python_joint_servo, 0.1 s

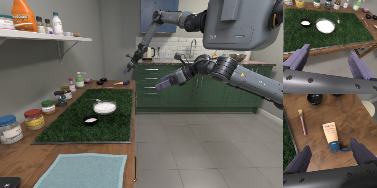R joints -6 108 -71 86 10 -6 -38, 240 -829 907, 40 -44 -80, -74 -67 0, 94. L joints 13 16 -39 117 -41 -44 -134, 432 -98 990, 45 -73 -50, -82 -56 8, 94. Torso joints 625. Base. Camera 888 395 1176, -53 -78 -35, -83 56 2
right.servo_j([-0.099, 1.890, -1.241, 1.495, 0.175, -0.106, -0.665])
right.gripper.move(0.094)
left.servo_j([0.235, 0.284, -0.681, 2.043, -0.715, -0.762, -2.345])
left.gripper.move(0.094)
torso.move(0.625)
base.move(0.000, 0.000, 0.000)

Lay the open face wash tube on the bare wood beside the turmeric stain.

right.servo_j([-0.084, 1.911, -1.257, 1.511, 0.177, -0.099, -0.662])
left.servo_j([0.236, 0.283, -0.681, 2.044, -0.717, -0.764, -2.344])
